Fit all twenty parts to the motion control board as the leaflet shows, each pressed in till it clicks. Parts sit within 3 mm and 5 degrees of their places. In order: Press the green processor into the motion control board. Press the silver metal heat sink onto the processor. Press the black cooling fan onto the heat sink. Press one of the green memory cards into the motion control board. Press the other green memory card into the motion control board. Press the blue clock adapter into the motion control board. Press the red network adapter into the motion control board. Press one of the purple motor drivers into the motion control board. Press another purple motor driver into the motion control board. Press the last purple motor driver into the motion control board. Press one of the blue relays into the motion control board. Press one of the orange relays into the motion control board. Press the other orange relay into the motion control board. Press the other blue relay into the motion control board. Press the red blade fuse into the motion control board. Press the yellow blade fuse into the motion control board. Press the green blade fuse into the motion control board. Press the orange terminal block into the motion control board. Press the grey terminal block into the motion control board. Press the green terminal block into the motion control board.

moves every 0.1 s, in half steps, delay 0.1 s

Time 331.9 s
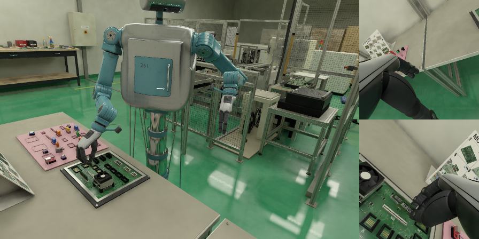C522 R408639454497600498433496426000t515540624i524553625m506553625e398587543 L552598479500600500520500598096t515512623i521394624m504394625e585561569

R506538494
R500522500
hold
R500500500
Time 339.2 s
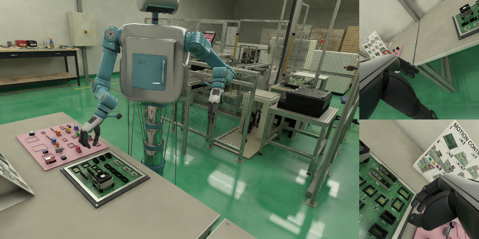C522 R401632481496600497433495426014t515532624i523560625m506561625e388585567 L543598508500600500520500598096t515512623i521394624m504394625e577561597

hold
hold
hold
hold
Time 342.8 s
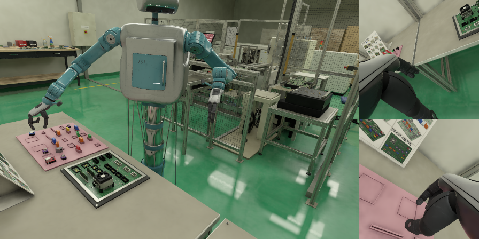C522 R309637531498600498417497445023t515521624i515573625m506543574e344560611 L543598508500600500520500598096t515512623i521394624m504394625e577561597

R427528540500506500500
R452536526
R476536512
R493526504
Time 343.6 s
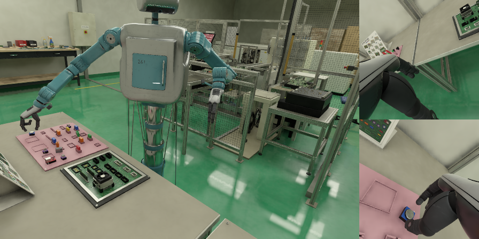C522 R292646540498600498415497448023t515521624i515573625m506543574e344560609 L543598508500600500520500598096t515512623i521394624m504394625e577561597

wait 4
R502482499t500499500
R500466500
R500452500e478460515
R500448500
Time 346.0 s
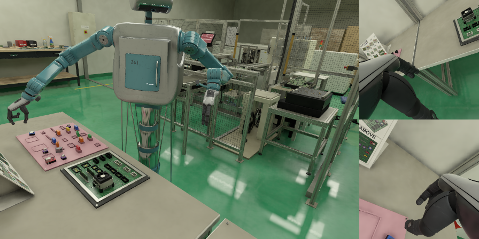C522 R284632531498600498415497448023t515520624i515573625m506543574e330550604 L535598499500600500520500598096t515512623i521394624m504394625e568561588

hold
hold
hold
hold
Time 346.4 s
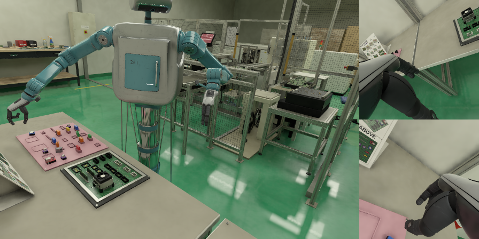C522 R284632531498600498415497448023t515520624i515573625m506543574e330550604 L535598499500600500520500598096t515512623i521394624m504394625e568561588

R512514513t500501500
R527526531500502500500
R537542543
R536552541502504499500
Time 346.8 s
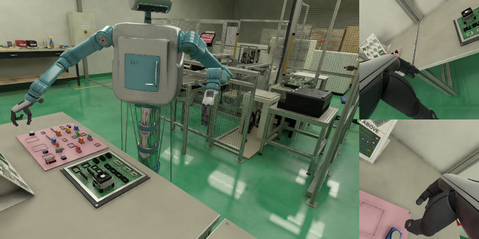C522 R288636535498600498414497449023t515521624i515573625m506543574e331551607 L535598499500600500520500598096t515512623i521394624m504394625e568561588

R525550528
R512540513
R506524505
hold
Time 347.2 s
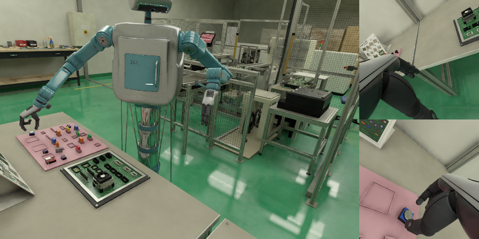C522 R292645540498600499413498450022t515521624i515573625m506543574e336557610 L535598499500600500520500598096t515512623i521394624m504394625e568561588

R500500500
hold
R500502500
R500512500
R498524501498500501500
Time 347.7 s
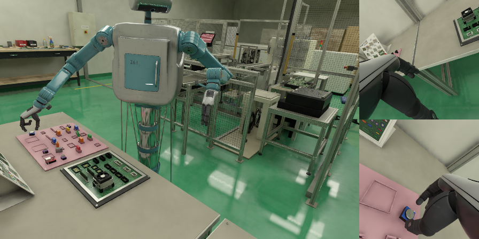C522 R292646540498600499413498450022t515521624i515573625m506543574e337558610 L535598499500600500520500598096t515512623i521394624m504394625e568561588

R498524501
R500520500
hold
hold
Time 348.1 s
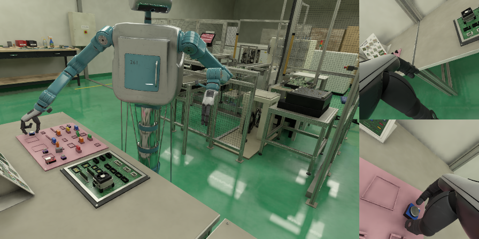C522 R292651540498600498413497450022t515521624i515573625m506543574e339562608 L535598499500600500520500598096t515512623i521394624m504394625e568561588

hold
Rt500504500i500496500
hold
Rt500504500i500496500
Rt500504500i500496500
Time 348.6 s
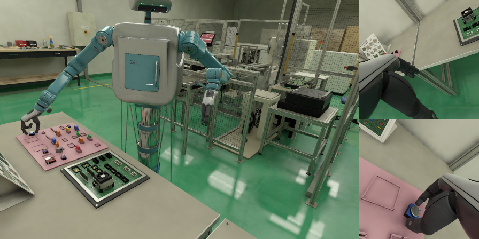C522 R292651540498600498413497450018t515524624i515570625m506543574e339562608 L535598499500600500520500598096t515512623i521394624m504394625e568561588

Ri500496500
Rt500503500i500496500
Rt500503500i500495500
Rt500501500i499500500
Rt500503499i500496499
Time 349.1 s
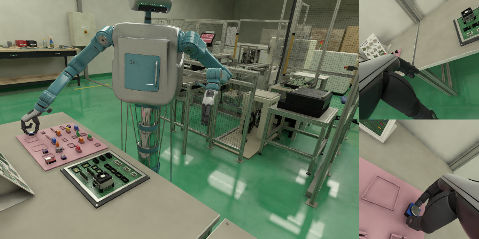C522 R292651540498600498413497450013t515528624i515566626m506543574e339562608 L535598499500600500520500598096t515512623i521394624m504394625e568561588

Rt500508498i501492498m500500497
Rt501511497i502488497
Rm500500497
Rt501512497i501489497m500500497
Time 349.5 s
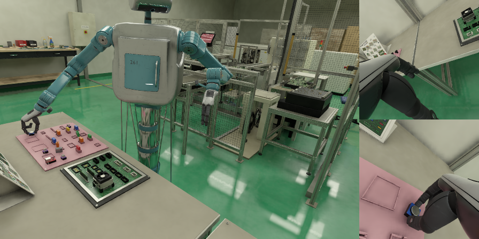C522 R292651540498600498413497450011t515528624i515565625m506543572e339562608 L535598499500600500520500598096t515512623i521394624m504394625e568561588

Ri501489497m500500497
Rm500500497
Rt501511497m500500497
hold
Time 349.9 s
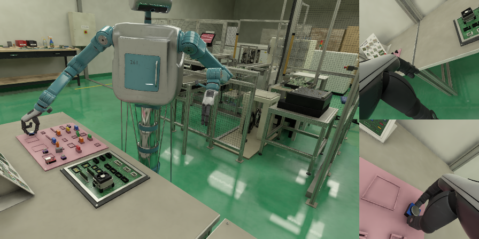C522 R292651540498600498413497450011t515529624i515565625m506544568e339562608 L535598499500600500520500598096t515512623i521394624m504394625e568561588

R500498500m500500497
R500490500
R504476499500498500500m500500497
R509462495500494500500
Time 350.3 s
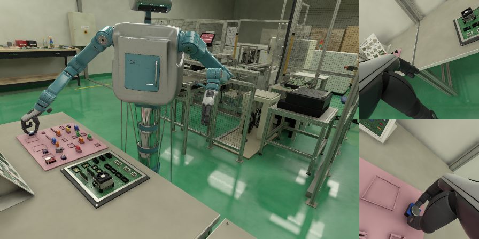C522 R292650540498600498413497450011t515529624i515565625m506544565e339561608 L535598499500600500520500598096t515512623i521394624m504394625e568561588

R526458483500486500500m500501498
R551466467500474500500e480468504
R568480456500466500500
R572492450500462500500
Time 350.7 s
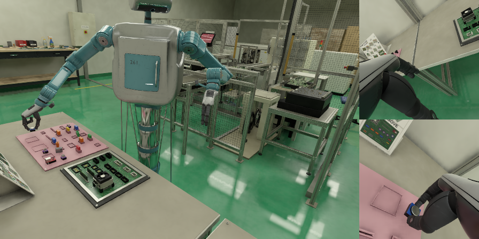C522 R298642536497600498419497441011t515529624i515565625m506544562e336555611 L535598499500600500520500598096t515512623i521394624m504394625e568561588

R574498449499462498500
R574498449499462498500
R575500451500460500500
R577500451500460500500
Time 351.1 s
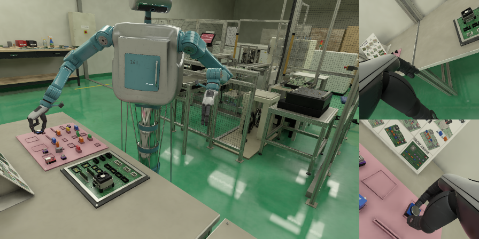C522 R314641525498600497439497421011t515529624i515565625m506545562e334555608 L535598499500600500520500598096t515512623i521394624m504394625e568561588

R576500449499462498500
R574500449499462498500
R575500451499460498500
R575500451500460500500
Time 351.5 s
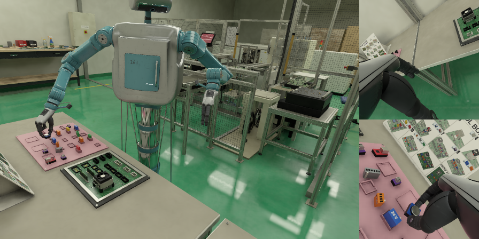C522 R328641516499600497461497408011t515529624i515565625m506545562e334557602 L535598499500600500520500598096t515512623i521394624m504394625e568561588

R574500449500462500500
R574498449499462498500
R574498449499462498500
R575500451499462498500
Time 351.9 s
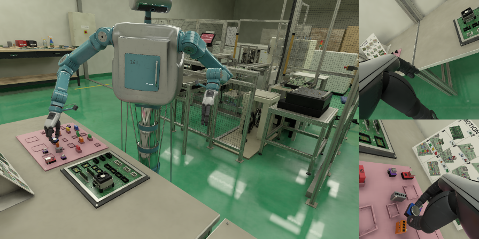C522 R346641504500600497492497400011t515529624i515565625m506545562e334559592 L535598499500600500520500598096t515512623i521394624m504394625e568561588

R575500451499460498500
R574498449500460500500
R574500449500462500500
R574500449500462500500
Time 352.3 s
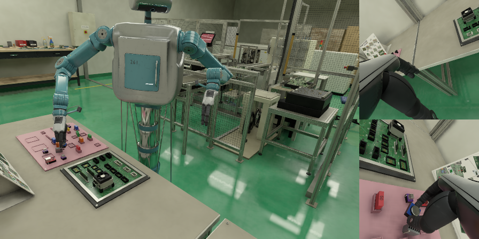C522 R362641493501600497521497402011t515529624i515565625m506545562e335561579 L535598499500600500520500598096t515512623i521394624m504394625e568561588

R574498449500460500500
R575498451500460500500
R575500451499462498500
R574500449499462498500
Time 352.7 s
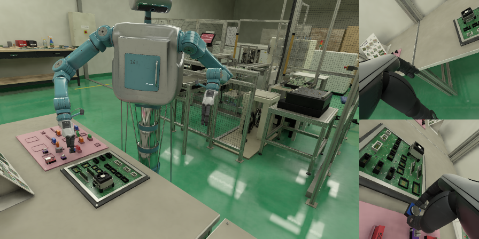C522 R378641482502600497548497413011t515529624i515565625m506545562e340563564 L535598499500600500520500598096t515512623i521394624m504394625e568561588

R571506452500464500500
R565516459500466500500
R549524468500474500500
R528530481500486500500
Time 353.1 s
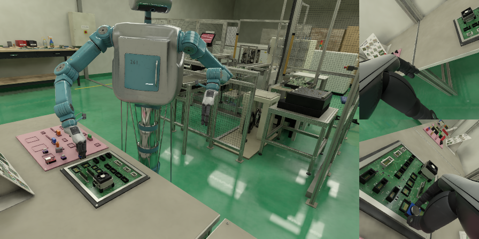C522 R393643472503600498570497428011t515529624i515565625m506545562e351565549 L535598499500600500520500598096t515512623i521394624m504394625e568561588

R510526493500494500500
R502514499
hold
hold
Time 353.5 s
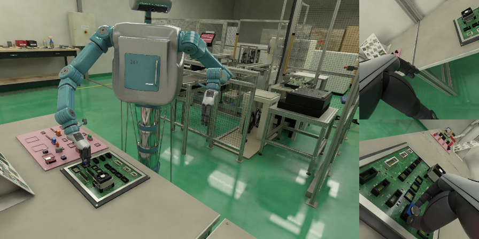C522 R397647470503600499575497434011t515529624i515565625m506545562e358567545 L535598499500600500520500598096t515512623i521394624m504394625e568561588

R499502498
R499504496498500501500
R501506497
R500508500
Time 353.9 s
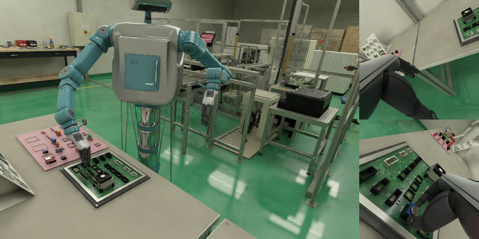C522 R397648469503600498575496434011t515529624i515565625m506545562e358567545 L535598499500600500520500598096t515512623i521394624m504394625e568561588

R500508500
R500508500
hold
hold
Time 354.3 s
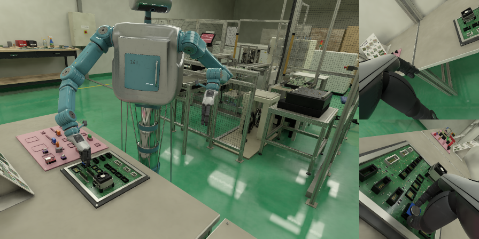C522 R397650470503600498575496434011t515529624i515564625m506545562e359568545 L535598499500600500520500598096t515512623i521394624m504394625e568561588

hold
R500504500t500520494i503481493m500500501
R498508501t502531488i505470487m500500502
R499514503t503535486i506468485m500500501
R499522504t504535485
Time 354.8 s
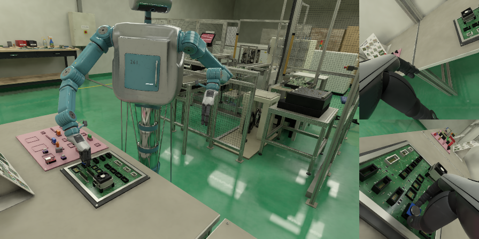C522 R397650469503600497575496434011t515529624i516563625m506544563e359568545 L535598499500600500520500598096t515512623i521394624m504394625e568561588

R499528504
R500534506i505469485
R500534506m500501499
R498530507
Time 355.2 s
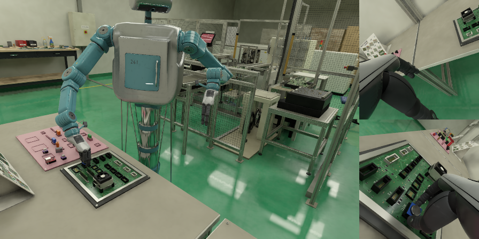C522 R397650469504600497574495433010t515528624i516562624m506545563e361569544 L535598499500600500520500598096t515512623i521394624m504394625e568560588

R497520505
R497508505
R499498503
R499492503
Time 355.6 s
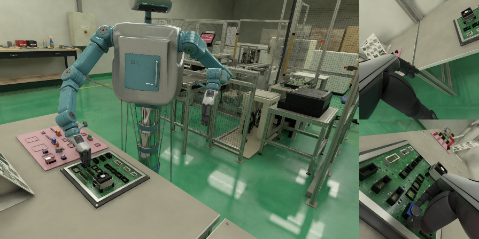C522 R397650469503600497574496433011t515528624i516562624m506545563e360569544 L535598499500600500520500598096t515512623i521394624m504394625e568561588

R498492501
hold
R500498500
hold
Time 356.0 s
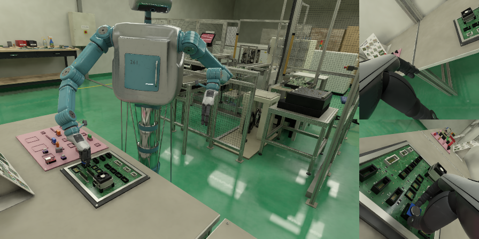C522 R397649469503600498575496434011t514528624i516562624m506545563e359568545 L535598499500600500520500598096t515512623i521394624m504394625e568561588

hold
hold
R500498500
hold
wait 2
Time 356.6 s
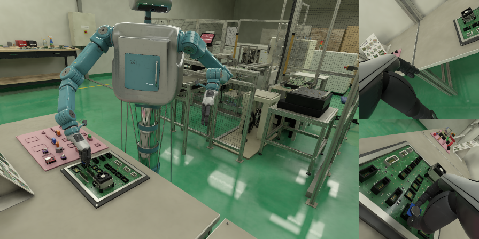C522 R397649469503600498575496434011t514528624i516562624m506545563e359568545 L535598499500600500520500598096t515512623i521394624m504394625e568561588

Rt505529489i504475489
Rt504525492i503479492
R500494500t504521494i501482494
R500490500t504518495i499484495
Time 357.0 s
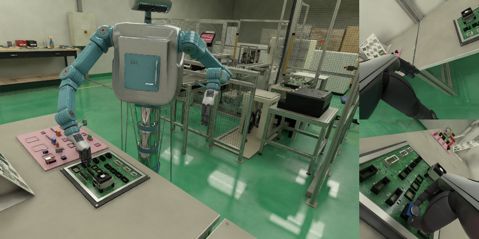C522 R397649469503600498575496434011t514528624i517563625m506545563e359568545 L535598499500600500520500598096t515512623i521394624m504394625e568561588

R500492500t504517495i503486495
Rt502515496i502486496
Rt501513497i502487496
hold
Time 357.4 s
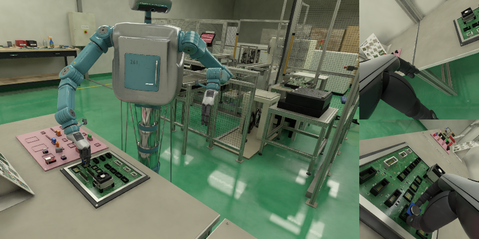C522 R397647469503600498575496434011t516528624i516564625m506545562e358567545 L535598499500600500520500598096t515512623i521394624m504394625e568561588

Rt501512497i502488497
R499502498500496500500
R499504498501494497500
R500506500i502488496
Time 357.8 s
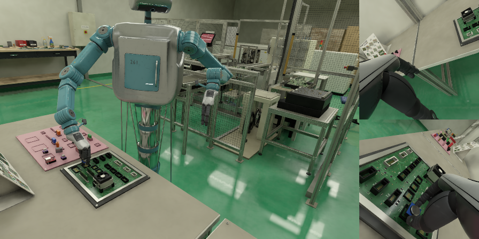C522 R397647469503600498576496435012t516528624i515564625m506545562e358567545 L535598499500600500520500598096t515512623i521394624m504394625e568561588

R498510501
R498510501
R500510500t500511497i501489497
hold
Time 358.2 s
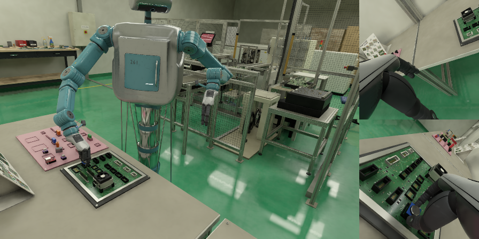C522 R397649469504600498576496436012t516528624i516564625m506545562e360568544 L535598499500600500520500598096t515512623i521394624m504394625e568561588

hold
hold
R500504500t501520494i503480493m500499501
R500508500t503531488i506470486
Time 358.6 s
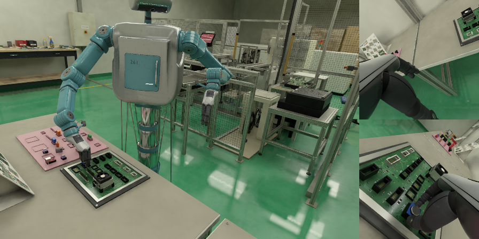C522 R397650469504600498576496436012t515528624i515564625m506545562e360569544 L535598499500600500520500598096t515512623i521394624m504394625e568561588

R499514503t503534486i506467484
R499520504t503536485
R499526504501500502500m500501500
R499532504t504536484
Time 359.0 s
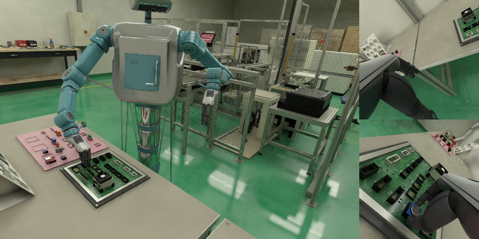C522 R397650469504600498576495435010t515528624i516562624m506544563e361569544 L535598499500600500520500598096t515512623i521394624m504394625e568560588

R500532506
R498530507
R498520507
R499508504e492498500
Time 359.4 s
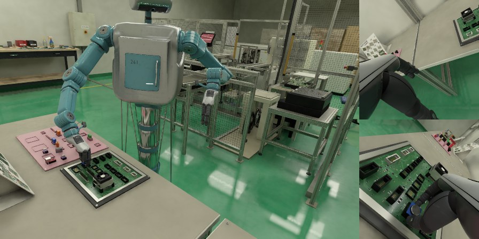C522 R397651469504600497576495435011t516528624i517562624m506545563e362569544 L535598499500600500520500598096t515512623i521394624m504394625e568561588

R499498503e487494500
R499492503e490492501
R501492502e494494502
hold
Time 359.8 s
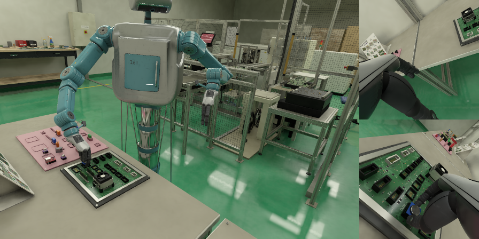C522 R397649469503600498576496435011t516529624i517563625m506545563e359568544 L535598499500600500520500598096t515512623i521394624m504394625e568561588

hold
hold
R499494498t504533487i504470486m500500499
R500488500500502500500t504527490i503476490
